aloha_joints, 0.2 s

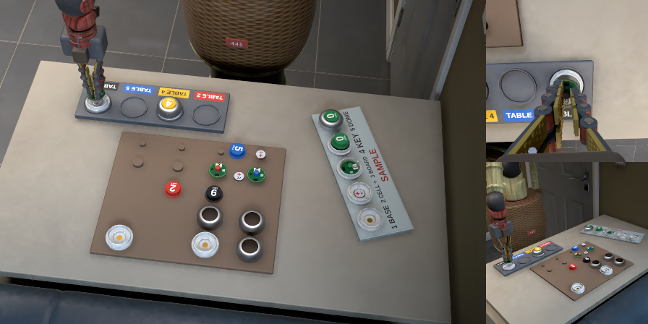R joints 33 19 37 92 1 32 -38, 481 -291 78, 0 1 -100, 7 -100 -1, 8. Torso joints 252. Base. Camera 1612 243 1426, -59 -9 -80, -18 98 2
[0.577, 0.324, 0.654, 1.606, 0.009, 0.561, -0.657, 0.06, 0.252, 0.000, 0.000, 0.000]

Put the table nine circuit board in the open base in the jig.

[0.574, 0.340, 0.662, 1.600, 0.009, 0.542, -0.655, 0.00, 0.252, 0.000, 0.000, 0.000]
